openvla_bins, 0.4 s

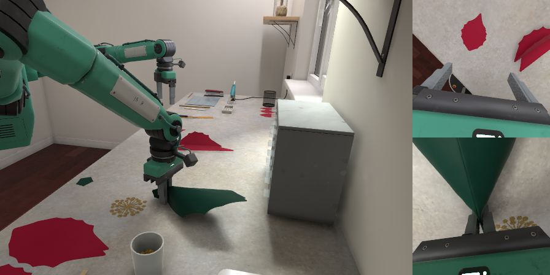R -111 164 725, -3 94 35, -47 30 -83, 8. L -176 -168 1167, -3 94 35, 56 31 -77, 110. Camera 422, 3 -94 -35

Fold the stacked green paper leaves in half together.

129 120 126 129 128 128 204 128 128 128 128 128 128 255
